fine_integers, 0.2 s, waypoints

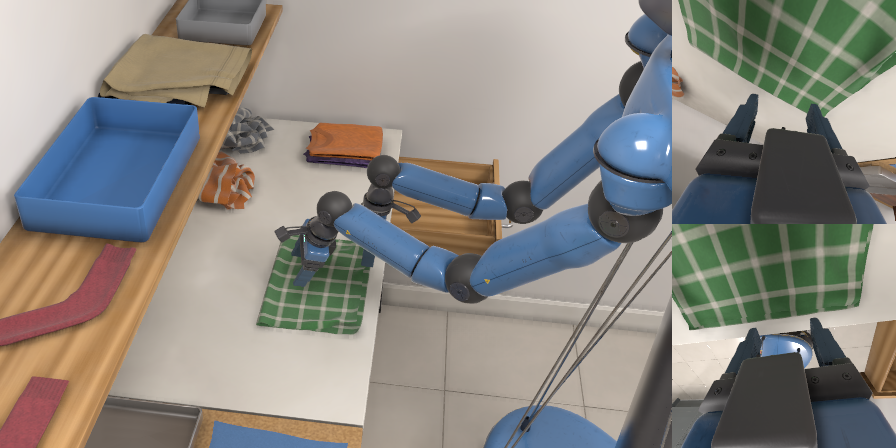R 597 -60 836, 7 9 -99, 26 -96 -7, 71. L 716 83 861, 40 -8 -91, -44 86 -27, 70. Base. Camera 133 1363 2083, 28 -74 -62, -93 -37 2
59690,-5972,83649,-30292,-3947,-1304,7138,71557,8250,86131,-7038,26591,-2547,7028,0,0,0

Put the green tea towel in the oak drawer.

59137,-4270,83612,-30205,-4472,-1277,7138,70458,10476,86191,-7495,26444,-2451,7029,590,314,-306
